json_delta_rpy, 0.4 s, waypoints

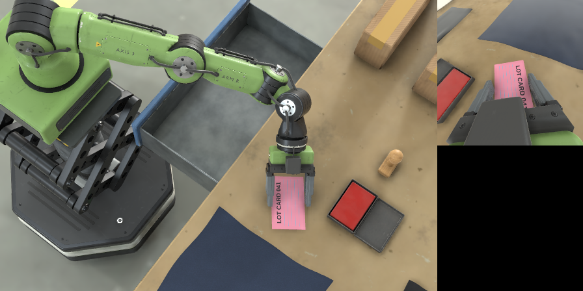R 102 -627 838, -62 -46 -64, -60 80 0, 76. Camera -364 -724 2208, 32 21 -92, 59 -81 3

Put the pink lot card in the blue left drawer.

{"arm": {"position": {"x": 2.2, "y": 7.7, "z": 12.3}, "rotation": {"roll": 0.2, "pitch": -0.3, "yaw": 0.0}, "grip": 0.78}}
